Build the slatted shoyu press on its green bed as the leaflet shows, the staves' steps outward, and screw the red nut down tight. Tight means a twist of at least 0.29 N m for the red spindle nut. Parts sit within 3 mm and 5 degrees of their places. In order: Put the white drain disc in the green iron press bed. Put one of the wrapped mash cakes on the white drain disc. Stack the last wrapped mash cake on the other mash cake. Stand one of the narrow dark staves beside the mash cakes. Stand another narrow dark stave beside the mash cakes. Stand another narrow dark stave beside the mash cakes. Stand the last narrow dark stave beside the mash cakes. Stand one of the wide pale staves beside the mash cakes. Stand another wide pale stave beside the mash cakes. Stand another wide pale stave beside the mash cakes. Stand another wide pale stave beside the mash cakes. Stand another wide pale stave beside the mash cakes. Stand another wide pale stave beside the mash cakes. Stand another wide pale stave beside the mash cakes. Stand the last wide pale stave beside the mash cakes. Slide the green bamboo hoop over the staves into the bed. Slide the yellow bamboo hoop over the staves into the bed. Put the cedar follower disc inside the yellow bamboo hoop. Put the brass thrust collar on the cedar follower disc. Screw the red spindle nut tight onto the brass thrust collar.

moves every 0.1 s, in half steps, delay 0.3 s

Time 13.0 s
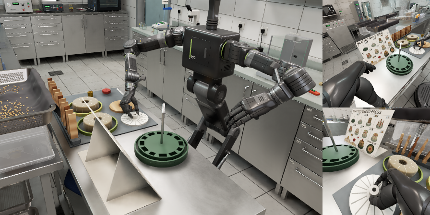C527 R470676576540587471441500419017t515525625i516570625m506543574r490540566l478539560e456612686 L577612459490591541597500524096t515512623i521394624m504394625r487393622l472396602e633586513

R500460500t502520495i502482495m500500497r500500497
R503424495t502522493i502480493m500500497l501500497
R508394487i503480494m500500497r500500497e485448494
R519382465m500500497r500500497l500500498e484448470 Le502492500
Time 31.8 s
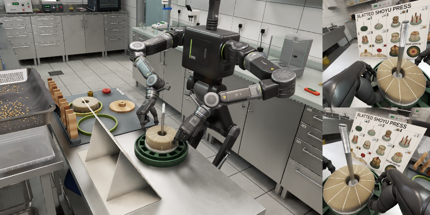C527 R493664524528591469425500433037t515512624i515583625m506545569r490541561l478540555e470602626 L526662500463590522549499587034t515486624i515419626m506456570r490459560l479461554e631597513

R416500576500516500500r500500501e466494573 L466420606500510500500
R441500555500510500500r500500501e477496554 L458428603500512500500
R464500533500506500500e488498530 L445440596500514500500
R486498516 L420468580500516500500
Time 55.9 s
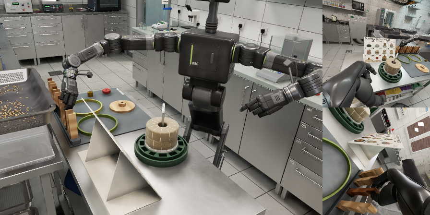C527 R394649535467591474553495415006t515535625i524555626m506556625r490540566l479539560e435592631 L591613483460571559583500556043t515493624i515414625m506456574r490460566l478461559e675590530

R502480502r500500497
R507460505r500500497l500500498
R524436515r500500497l500500498
R546424526500498500500
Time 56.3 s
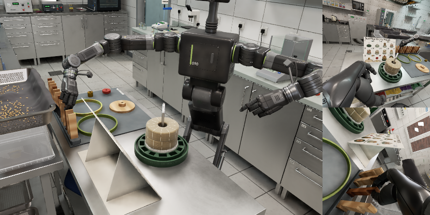C527 R394648535467591474553495415004t515538624i523556626m506556625r490540562l479540556e435592631 L590613483460571559583500556043t515493624i515414625m506456574r490460566l478461559e675590530

R582438523497490494500r500501497l500501498e500474559
R612462509496482488500e502484544
R627484484498474484500e502494514
R628492464498470482500r499501499l500501499e498500486
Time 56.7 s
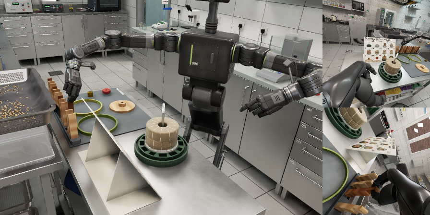C527 R400636538467591473554495416004t515538624i523556626m506556625r490540559l479540553e434588638 L590613483460570559583500556043t515493624i515414625m506456574r490460566l478461559e675590530

R627496454497468480500
R625498453497468478500
R625498453499468478500r500502499
R625496453499468478500e501510437
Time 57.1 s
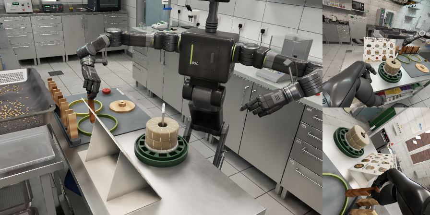C527 R426633535482593467567487427004t515538624i523556626m506556625r490541557l478541552e435586642 L591613483460571559583500556043t515493624i515414625m506456574r490460566l478461559e675590530

R625496455499470478500e503506437
R623498453499470480500e507506432
R617510454502476484500 Le500504500
R605514455500484488500
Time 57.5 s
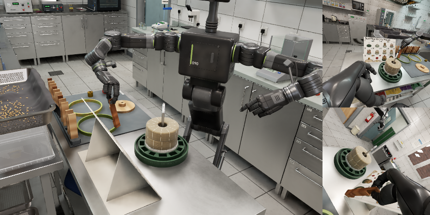C527 R452633525503594465579476443004t515538624i523556626m506556625r490543556l478542551e435588632 L591612483460571559583500556043t515493624i515414625m506456574r490460566l478461559e675590530

R574526468
R538530485500498498500
R512518496
hold
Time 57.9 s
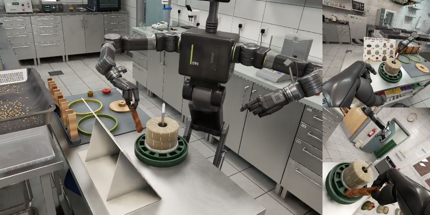C527 R476635516518593467583468455004t515538624i523556626m506556625r490543556l478542551e437590618 L591613483460570559583500556043t515493624i515414625m506456574r490460566l478461559e675590530

hold
hold
R500498502
hold
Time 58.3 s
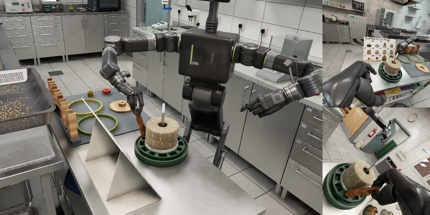C527 R478639515518593468583468455004t515538624i523556626m506556625r490543556l478542551e438592615 L591613483460570559583500556043t515493624i515414625m506456574r490460566l478461559e675590530

hold
R499504504502500498500
R496510503501500494500
R496510503
R496506501
R494502501
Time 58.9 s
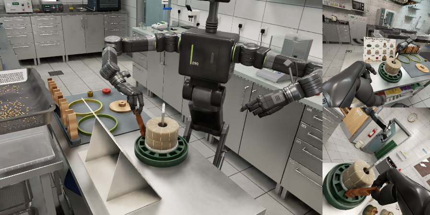C527 R479639515519593468583468455004t515538624i523556626m506556625r490543556l478542551e438592614 L591613483460570559583500556043t515493624i515414625m506456574r490460566l478461559e675590530

R494502501
R496500501501502504500
R504498501499500510500
R517494506497500519500
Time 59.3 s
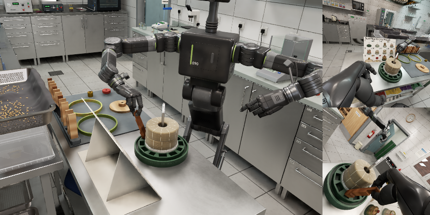C527 R478641515521592468582466455004t515538624i523556626m506556625r490543556l478542551e438594614 L591613483460570559583500556043t515493624i515414625m506456574r490460566l478461559e675590530

R532494510495500525500
R538496511494500529500
R540498511494500529500
R536500509494500527500
